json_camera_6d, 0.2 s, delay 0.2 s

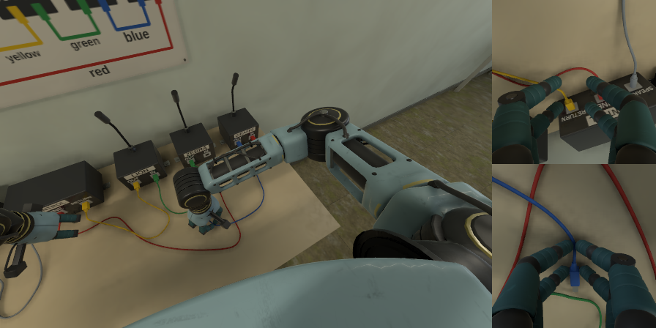R -116 175 565, 0 57 82, -57 68 -47, 2, tips 18 -8 132, 19 10 131, -19 15 131, -19 -14 131. L -488 171 480, -24 34 91, -96 3 -26, 28, tips 19 22 131, 19 -22 131, -19 -22 131, -19 22 131. Base. Head -17 55. Camera 580, 0 -57 -82
{"right": {"position": [-0.116, 0.175, 0.565], "rotation": [0.823, 0.469, -0.319, -0.568, 0.678, -0.467], "gripper": 0.002, "thumb": [0.018, -0.008, 0.132], "index": [0.019, 0.010, 0.131], "middle": [-0.019, 0.015, 0.131], "ring": [-0.019, -0.014, 0.131]}, "left": {"position": [-0.488, 0.171, 0.480], "rotation": [0.112, 0.941, -0.319, -0.965, 0.026, -0.262], "gripper": 0.028, "thumb": [0.019, 0.022, 0.131], "index": [0.019, -0.022, 0.131], "middle": [-0.019, -0.022, 0.131], "ring": [-0.019, 0.022, 0.131]}, "base": [0.000, 0.000, 0.000], "head": [-0.298, 0.961]}

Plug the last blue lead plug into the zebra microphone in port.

{"right": {"position": [-0.116, 0.175, 0.565], "rotation": [0.823, 0.469, -0.319, -0.568, 0.678, -0.467], "gripper": 0.000, "thumb": [0.018, 0.002, 0.129], "index": [0.019, -0.001, 0.127], "middle": [-0.019, 0.006, 0.128], "ring": [-0.019, -0.005, 0.128]}, "left": {"position": [-0.488, 0.171, 0.480], "rotation": [0.112, 0.941, -0.319, -0.965, 0.026, -0.262], "gripper": 0.028, "thumb": [0.019, 0.022, 0.131], "index": [0.019, -0.022, 0.131], "middle": [-0.019, -0.022, 0.131], "ring": [-0.019, 0.022, 0.131]}, "base": [0.000, 0.000, 0.000], "head": [-0.299, 0.961]}
